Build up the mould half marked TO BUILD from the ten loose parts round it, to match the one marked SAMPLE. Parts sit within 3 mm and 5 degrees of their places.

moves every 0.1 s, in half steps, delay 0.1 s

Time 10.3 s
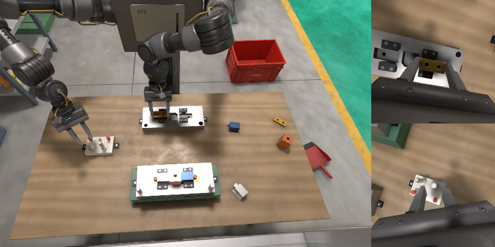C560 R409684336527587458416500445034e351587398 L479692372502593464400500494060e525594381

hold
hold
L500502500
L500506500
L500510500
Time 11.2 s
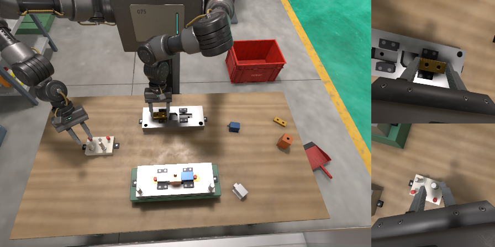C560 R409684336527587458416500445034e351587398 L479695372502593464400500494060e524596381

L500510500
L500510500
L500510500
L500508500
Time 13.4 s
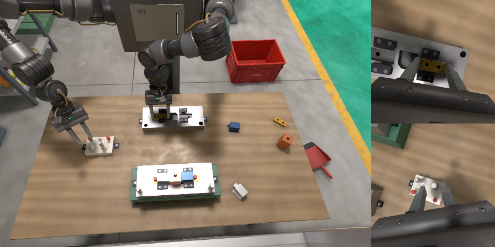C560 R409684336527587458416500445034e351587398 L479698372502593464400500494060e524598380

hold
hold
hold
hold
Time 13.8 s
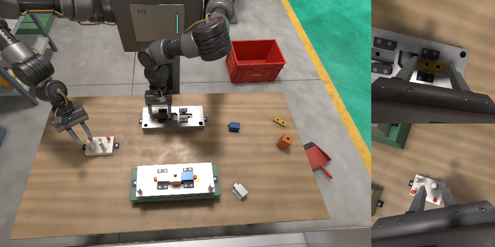C560 R409684336527587458416500445034e351587398 L479698372502593464400500494071e524598380

L501492503
L500484504500500500475
L500486504
L501494503
hold
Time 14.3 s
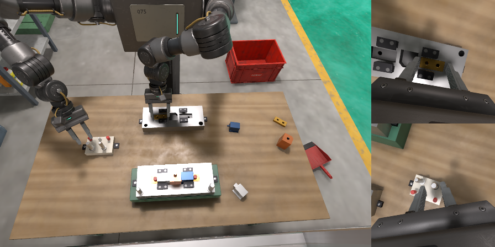C560 R409684336527587458416500445034e351587398 L479696373502593464400500494046e524597381

hold
L501506498
L500512500
L500514500
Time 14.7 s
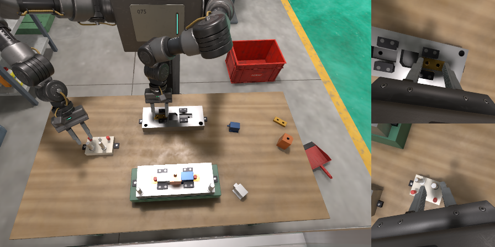C560 R409684336527587458416500445034e351587398 L479697372502593464400500494046e524598380

L500510500
L500506500
hold
hold
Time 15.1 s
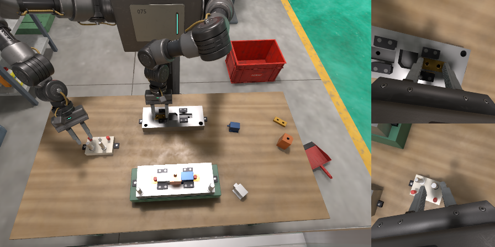C560 R409684336527587458416500445034e351587398 L479698372502593464400500494046e524599380

L500480504
L506456510500500500538
L529432510500502500500e533436519
L556428510498504499500e553412528
L580434500498508499500e582418529
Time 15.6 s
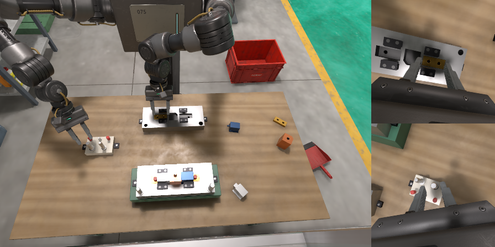C560 R409684336527587458416500445034e351587398 L484687374502593463400500495074e530587383

L597450488498512499500e609446523
L604464475498516499500e632476516
L607474468497516501500e644492520
L609482469497516501500e650508527
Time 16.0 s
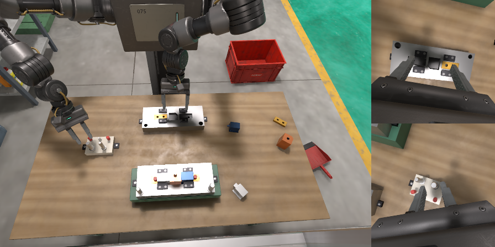C560 R409684336527587458416500445034e351587398 L502679370499592462400500504084e555580387

L610486476497516501500e653524533
L610490485498516499500
L611492488496514500500
L613494493496514500500
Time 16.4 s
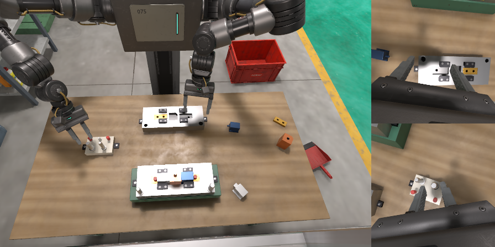C560 R409684336527587458416500445034e351587398 L524676366494592461401500515084e585585395

L614496499496514500500
L614498505497514501500e624538597
L611500510497514501500
L609500514497514501500
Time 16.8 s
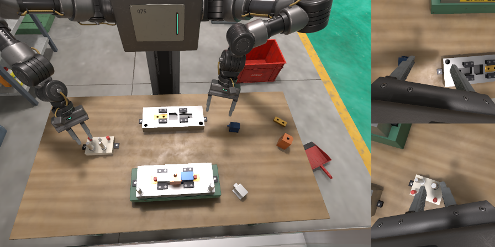C560 R409684336527587458416500445034e351587398 L547676365489591460403500525084e611593414

L610502516496516500500
L611504524496516500500
L608506529497516501500
L607508533497516501500
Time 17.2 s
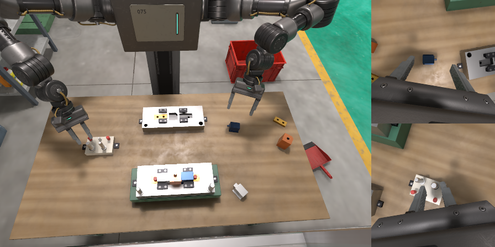C560 R409684336527587458416500445034e351587398 L569676369484590459406500535084e629606438

L607512533496518500500
L606516530496518500500
L607522524497518501500
L608526516497518501500
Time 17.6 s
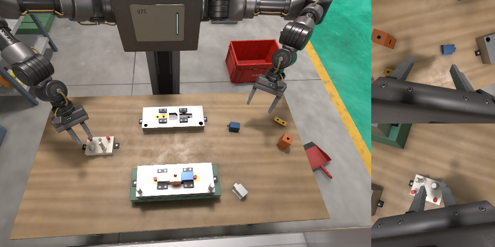C560 R409684336527587458416500445034e351587398 L593679375477588459412500548084e636619458

L607530508497516501500
L604536502498512499500
L599546498498510499500
L580558495498506499500
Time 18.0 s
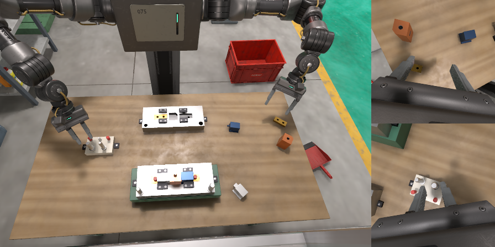C560 R409684336527587458416500445034e351587398 L615687376472588460417499556084e636624464

L560564492498504499500
L529558490
L509546491
L496526494
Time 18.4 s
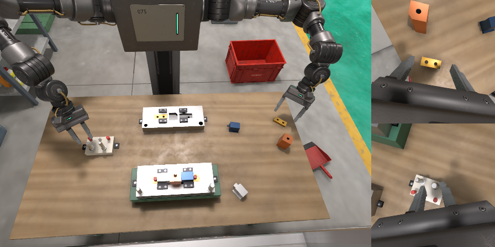C560 R409684336527587458416500445034e351587398 L623698374471587461419500558084e636625462

L496510498
hold
hold
hold
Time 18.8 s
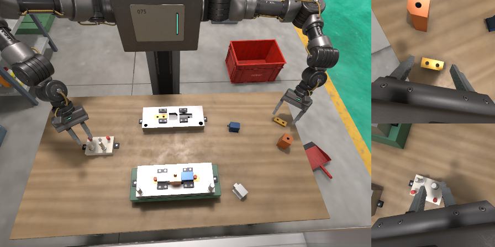C560 R409684336527587458416500445034e351587398 L622700374472587460418500558084e636625462

R500518496 L497514496
R502534492 L496528496
R505546489 L494532495
R505546489 L496526494500500500460
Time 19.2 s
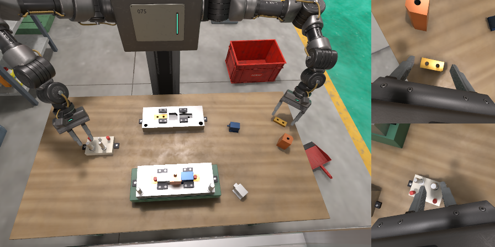C560 R409688335527587458416500446034e352591395 L622704373472587460418500558084e636625460

R506540492 L497514496500500500460
R503528495 L500504500500500500460
R504514497 L499498502500500500460
R500504500 L499500502500500500460
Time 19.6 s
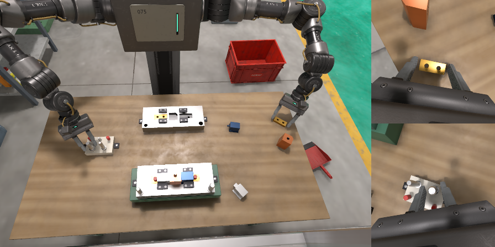C560 R410696333527587458416500445034e354595392 L621706373472587460419500558060e636625459

L500500500500500500490
R499500502500500500466 L500500500500500500490
L500500500500500500490
R500500500
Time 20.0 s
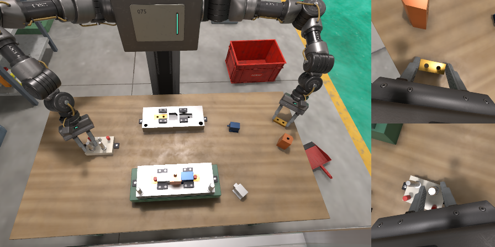C560 R410696333527587458416500445017e354595392 L621706373472587460419500558060e636625459

hold
hold
hold
L496478500
L485456499
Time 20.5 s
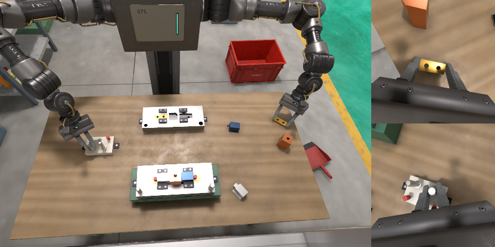C560 R410696333527587458416500445017e354595392 L621706373472587461419500558060e636625460

L454446498500496500500
L420452499500492500500
L400462500500486500500
L394470499500482500500
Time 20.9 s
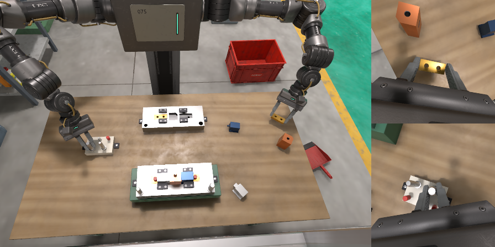C560 R410696333527587458416500445017e354595392 L610696373474587459416500555060e636624461

L391476495499480502500e494480468
Re495506502 L391478491499478502500
L390480484500476500500
L391482477500476500500e475462396
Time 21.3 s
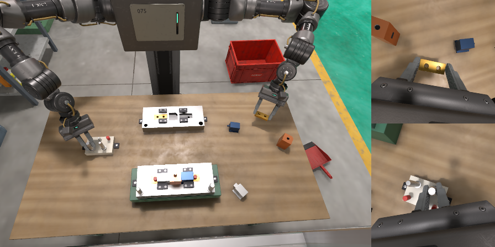C560 R410696333527587458416500445017e353595392 L586691371481587455408501539060e634620451

L392482467502478501500e465450380
L396484462501478503500e447444369
L394486466502478501500
L394486470500478500500
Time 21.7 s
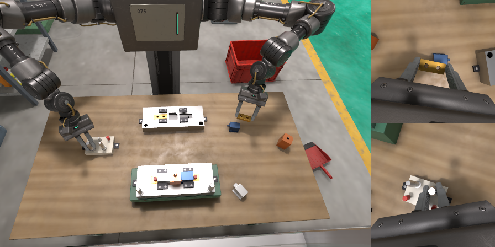C560 R410696333527587458416500445017e353595392 L567689365487587453404500526060e624609425

L391488477500480500500
L390490484500480500500
L389490490500482500500e368448383
L389490494500482500500e355448397
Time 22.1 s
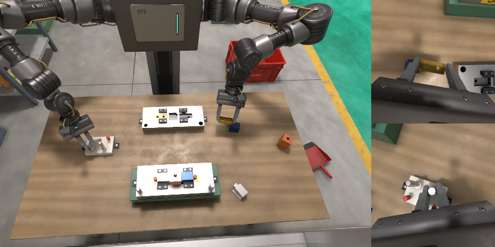C560 R410696333527587458416500445017e353595392 L545687361494588452401500513060e601599400

L390492501500480500500e341450410
L391494509500480500500e337456428
L388496518500484500500e327450448
L396502529500488500500e332452470
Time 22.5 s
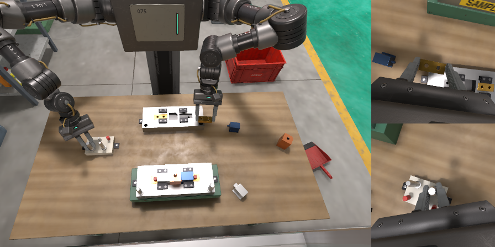C560 R410696333527587458416500445017e353595392 L523685362500587452400500500060e567590385

L420510545500492500500e357468483
L450522556e390494488
L481532544
L497536525
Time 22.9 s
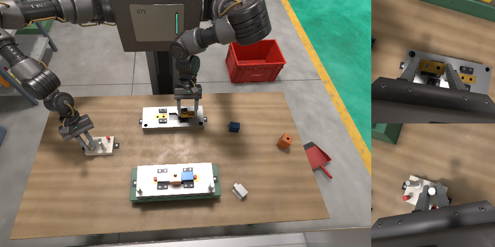C560 R410696333527586458416500445017e353595392 L508689372503587451400500495060e544587382

L503524508
L501508503500498500500
hold
hold
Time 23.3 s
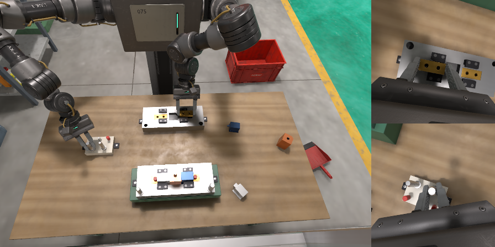C560 R410696333527587458416500445017e353595392 L508692373503588452400500494060e541590381

hold
L500502500
L500504500
L500506500
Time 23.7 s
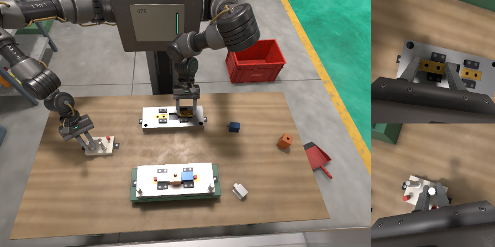C560 R410696333527587458416500445017e353595392 L508693373503588452400500494060e541590381

L500508500
L500508500
L500508500
L500508500
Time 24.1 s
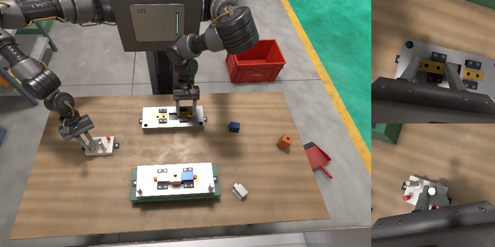C560 R410696333527587458416500445017e353595392 L508694373503588452400500494060e541592380

L500508500
L500506500
L499506502
L499506502
